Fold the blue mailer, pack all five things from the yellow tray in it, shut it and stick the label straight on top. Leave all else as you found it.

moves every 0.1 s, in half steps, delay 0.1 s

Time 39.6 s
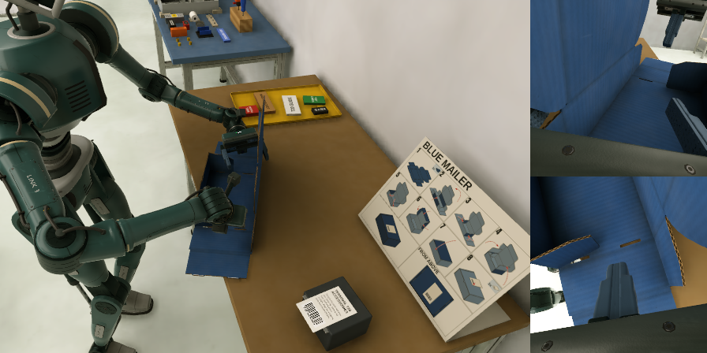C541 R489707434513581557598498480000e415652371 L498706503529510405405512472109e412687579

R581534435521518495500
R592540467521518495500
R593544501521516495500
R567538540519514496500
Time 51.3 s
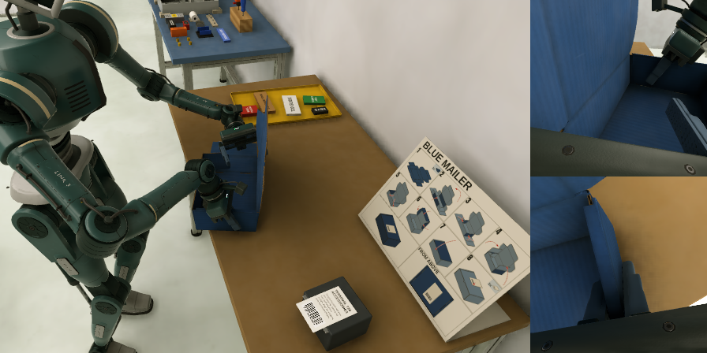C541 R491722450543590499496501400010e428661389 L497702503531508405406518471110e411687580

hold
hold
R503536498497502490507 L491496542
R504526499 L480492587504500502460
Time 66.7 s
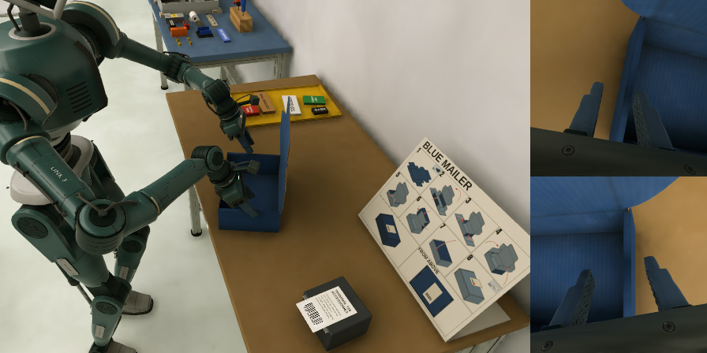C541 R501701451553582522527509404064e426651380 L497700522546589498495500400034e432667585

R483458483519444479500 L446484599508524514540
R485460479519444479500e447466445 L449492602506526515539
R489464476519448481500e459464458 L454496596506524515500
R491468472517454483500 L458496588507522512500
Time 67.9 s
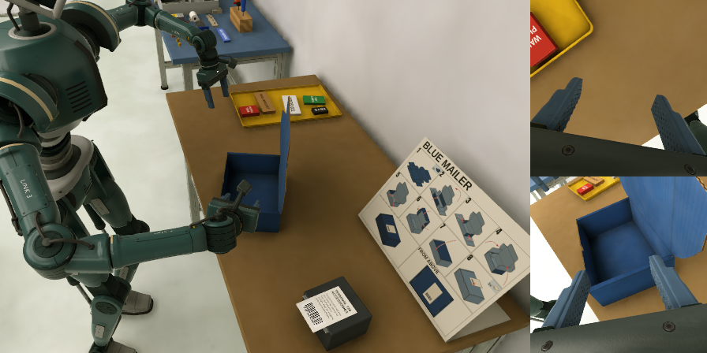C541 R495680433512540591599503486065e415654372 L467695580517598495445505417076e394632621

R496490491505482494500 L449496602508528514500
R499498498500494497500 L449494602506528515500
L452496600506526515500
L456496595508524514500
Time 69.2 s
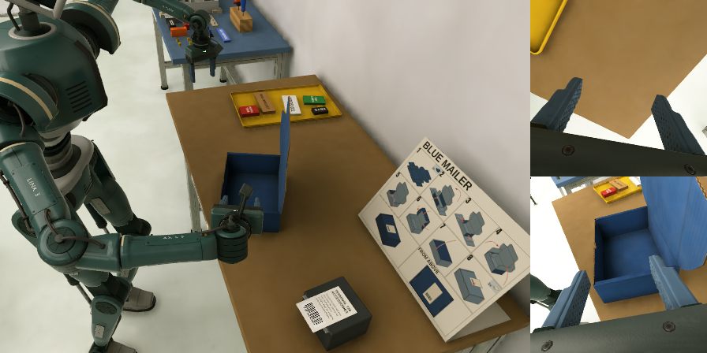C541 R494679431506537593600500494065e417654374 L452693613500600500422500437076e382614622

B504515480
B506521473
B508526466
B509530460
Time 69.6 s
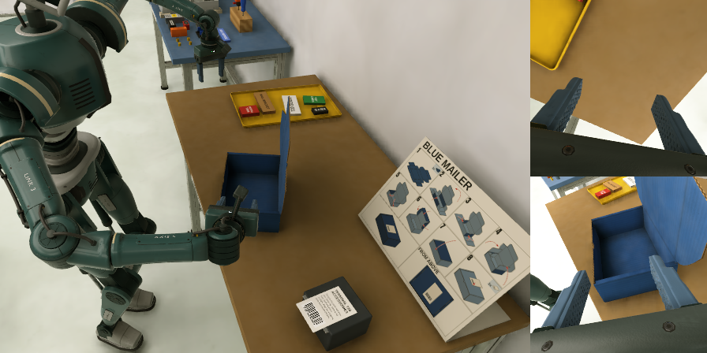C541 R493679430513537592599500486065e411654378 L463693614500600500418500443076e394614628

B510533456
B510536453
B511536452
B511536452
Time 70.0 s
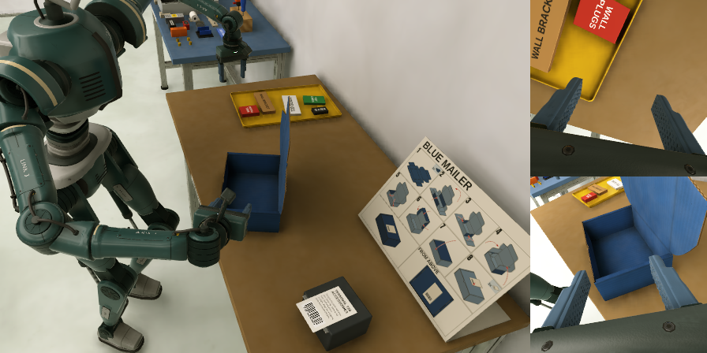C541 R489679427525537589596500473065e401654387 L485693613500600500411500455076e418614637

B511534454
B509532457
B508529462
B507525467
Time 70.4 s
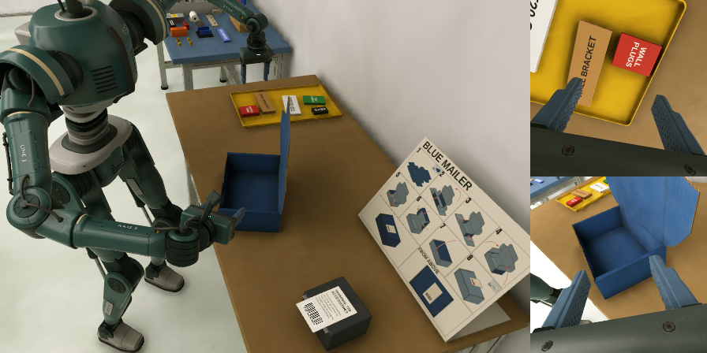C541 R485679425536537585592500461065e393654396 L505693610500600500406500466076e441614642

B506520474
B504514481
B502507490
hold
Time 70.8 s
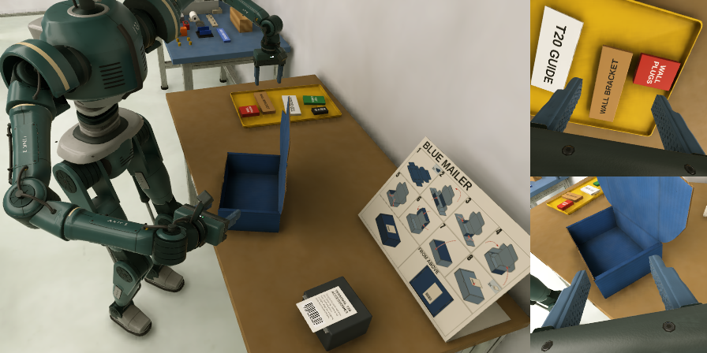C541 R484679425541538583590500456065e390654401 L514693608500600500404500472076e453614644

hold
hold
hold
hold
L495538526
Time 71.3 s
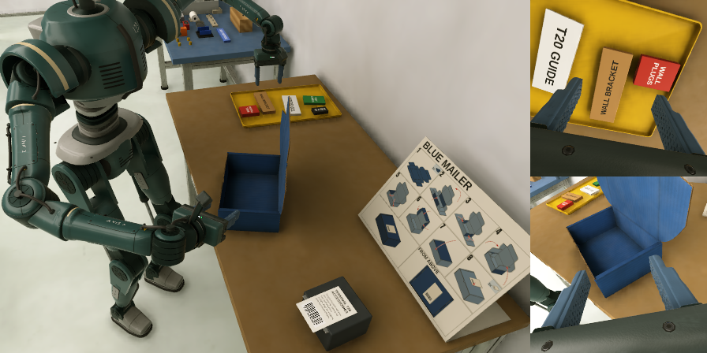C541 R484679424541537583590500456065e390654401 L514693608500600500404500472076e452614644

L491576552500502500500
L489596563
L492594556
L493586538
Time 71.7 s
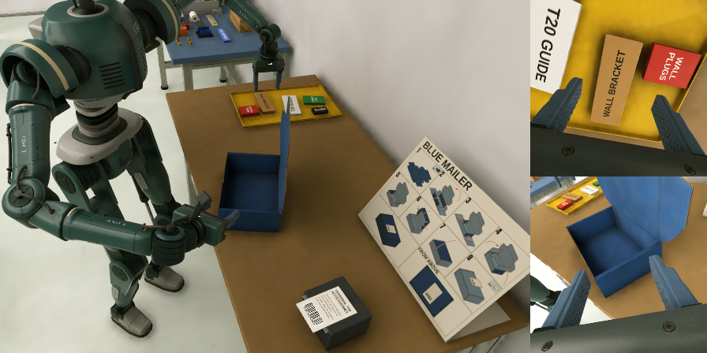C541 R484679424541537583590500456065e390654401 L512708618500600500404500473076e454616643

L496572518
L499554506
L498542501
L500524500
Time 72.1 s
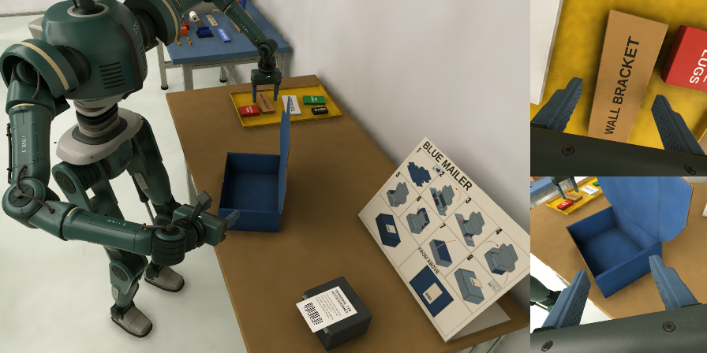C541 R484679424541537583590500456065e390654401 L511722622500600500404500473076e457622643

L500510500
L500506500500502500500
hold
L500506500498500501470
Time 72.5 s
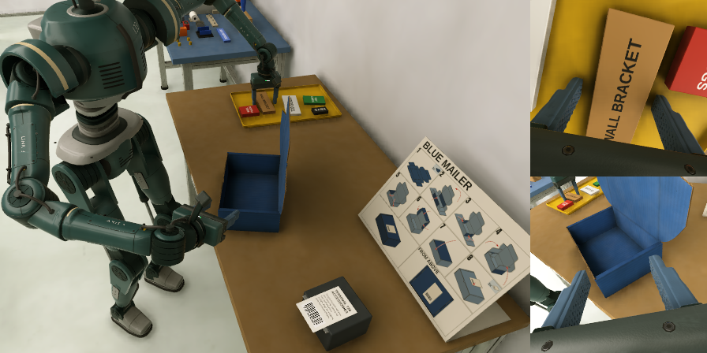C541 R484679424541537583590500456065e390654401 L511724622501600500404501473076e457622643

L500504500498500501500
hold
hold
hold
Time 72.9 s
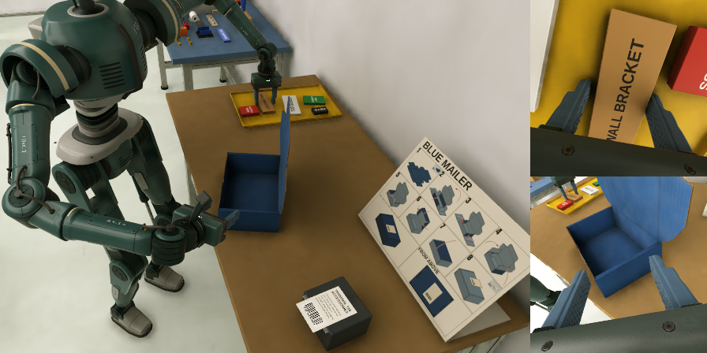C541 R484679424541537583590500456065e390654401 L512724622501600500404501474052e457622643

hold
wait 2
L492462469500500503490
L487418435500502503500
L488394412502506499500
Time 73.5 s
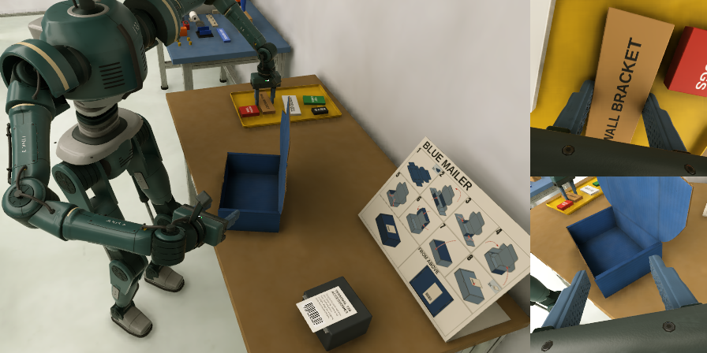C541 R484679425541538583590500456065e390654401 L510717616500600500403500474051e455619643

L483404403500510500500
L482430391500512500500
L479458381500514500500
L478478372500514500500
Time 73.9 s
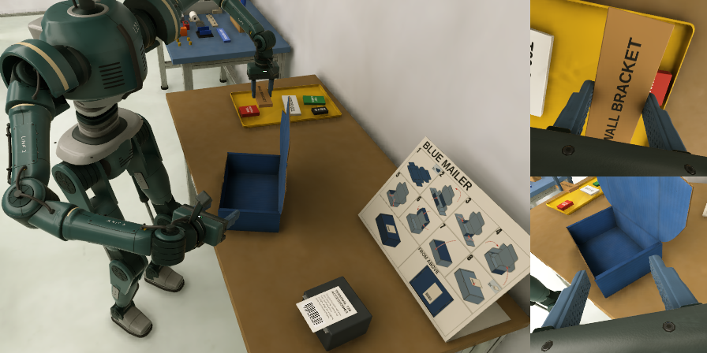C541 R484679424541537583590500456065e390654401 L507703597500600501402500481051e457620643

L477486368499514498500
L477490368499512498500
L477492368500512500500e567602433
L478492369500514500500
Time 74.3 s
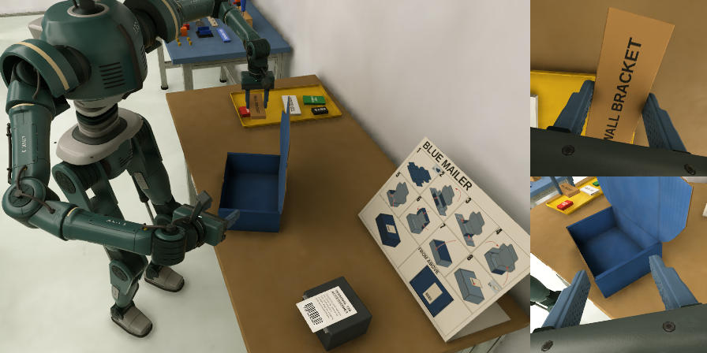C541 R484679424541537583590500456065e390654401 L502700569500600500401500490051e469641633

L477490368500514500500
L474492367498514501500
L474492367497512500500
L475492369499510498500e557526381
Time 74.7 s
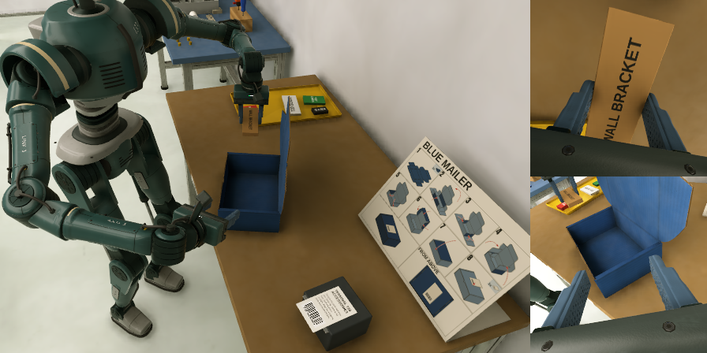C541 R484679424541538583590500456065e390654401 L497699542500600500400500500051e482657610

L477492368499510498500e559496377
L480492368e550484376
L484494370e537482376
L502494372e523484373
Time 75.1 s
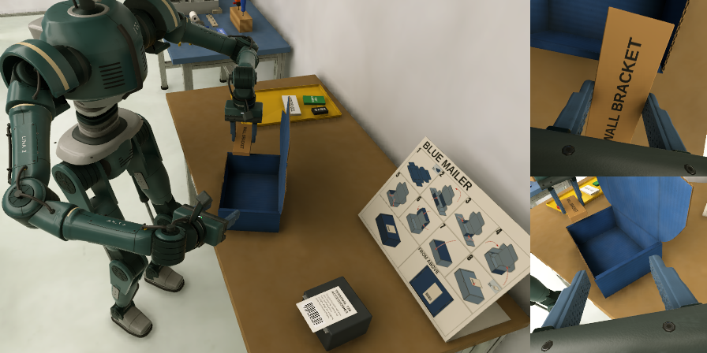C541 R484679424541537583590500456065e390654401 L493697514500600500400500505051e492655584

L526496374
L545512382
L551536398
L539576432
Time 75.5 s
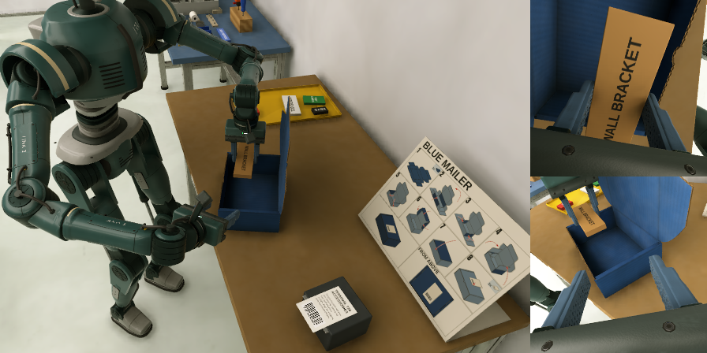C541 R484679424541537583590500456065e390654401 L498699489500600500400500505051e493653560

L522604466
L508600491
L503578500
L500554503
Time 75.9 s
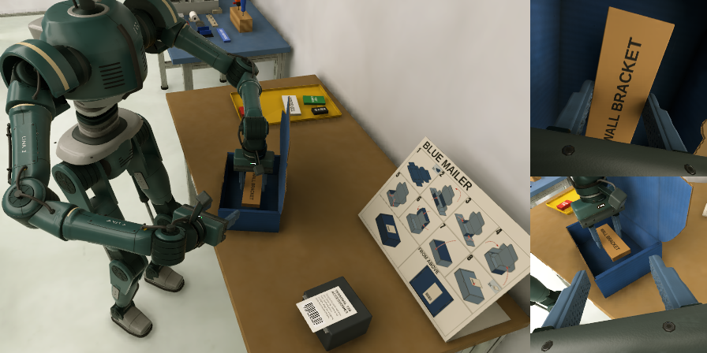C541 R484679424541537583590500456065e390654401 L502717481500600500400500505051e489660555

L500538503
L501520502
hold
hold
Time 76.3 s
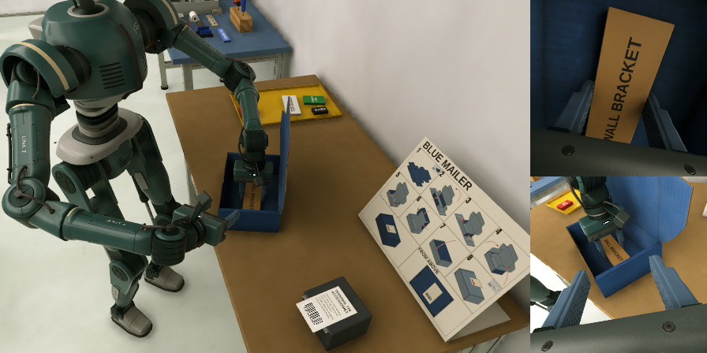C541 R484679424541537583590500456065e390654401 L502724482500600500400500504051e488662555

hold
L500500500500500500513
hold
hold
hold
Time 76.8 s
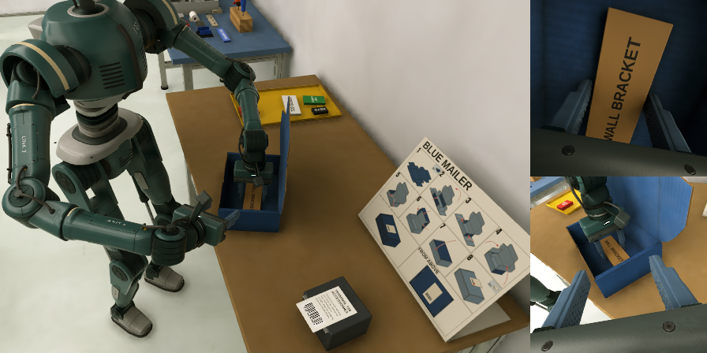C541 R484679424541537583590500456065e390654401 L502724482500600499400500505064e488662555

L500470500
L500418500
L498380507
L491370519
